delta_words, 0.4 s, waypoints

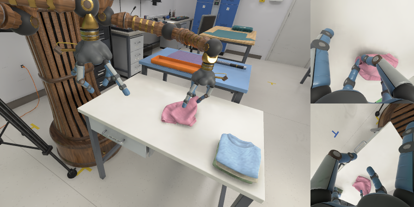R -212 318 569, 0 100 0, 50 0 87, 50, tips 0 -35 179, 143 0 160, 0 35 179, -146 0 157. L 265 470 742, -7 100 -6, 67 0 -74, 0, tips 0 9 180, 115 0 177, 0 -11 182, -116 0 177. Base. Camera 1231, 4 57 82, 100 -6 0

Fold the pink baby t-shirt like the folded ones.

R right 0 open 1i502500498m500500501r500500500 L right 12 down 8 away 8 tipaway 0 close 1t500471479i501500500m500543466r500500500 B500500500
